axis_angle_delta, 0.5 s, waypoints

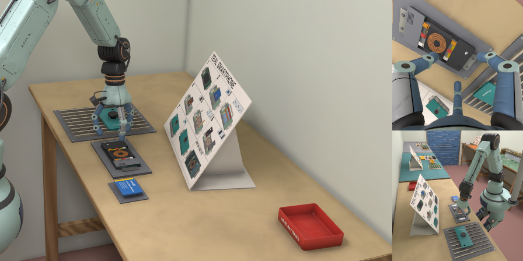R 377 185 59, 0 -15 -99, 0 99 -15, 82, tips 0 -49 147, 42 24 147, -42 25 146. Base. Camera -189 -1517 907, 40 82 -42, 91 -41 7

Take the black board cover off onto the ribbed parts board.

position: -0.8 -2.7 -0.8; rotation: -0.99 -0.10 0.02 2.8; gripper: 8.2; thumb: 0.0 0.0 -0.1; index: 0.0 0.0 0.0; middle: 0.0 0.0 0.0
